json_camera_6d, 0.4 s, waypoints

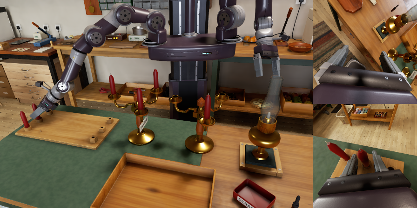R -604 45 1148, -77 60 22, -12 -48 87, 45. L 479 -128 985, 6 100 -7, -91 2 -42, 94. Base. Camera 633, -5 -87 -49
{"right": {"position": [-0.604, 0.045, 1.148], "rotation": [-0.629, -0.640, -0.441, -0.123, -0.477, 0.870], "gripper": 0.045}, "left": {"position": [0.479, -0.128, 0.985], "rotation": [0.417, -0.093, -0.904, -0.907, 0.023, -0.420], "gripper": 0.094}, "base": [0.000, 0.000, 0.000]}

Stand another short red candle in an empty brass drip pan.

{"right": {"position": [-0.613, 0.049, 1.149], "rotation": [-0.627, -0.642, -0.441, -0.124, -0.476, 0.871], "gripper": 0.045}, "left": {"position": [0.479, -0.128, 0.985], "rotation": [0.417, -0.093, -0.904, -0.907, 0.023, -0.421], "gripper": 0.094}, "base": [0.000, 0.000, 0.000]}
